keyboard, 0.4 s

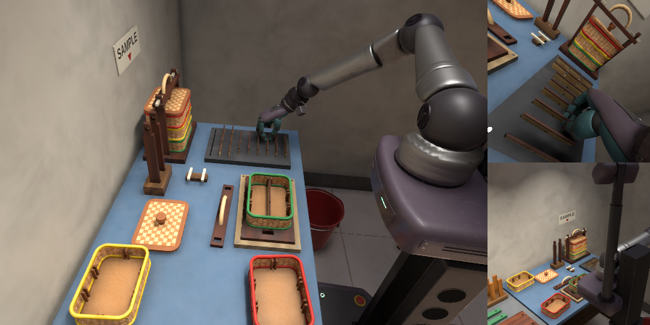R 131 676 974, 0 100 -1, -100 0 5, 0, tips 15 39 124, 21 55 124, 4 54 124, -10 40 66, -21 39 59. Base. Camera 717, 4 63 77, 100 -6 0

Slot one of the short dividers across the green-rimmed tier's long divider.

> a1 r37 s3 q2
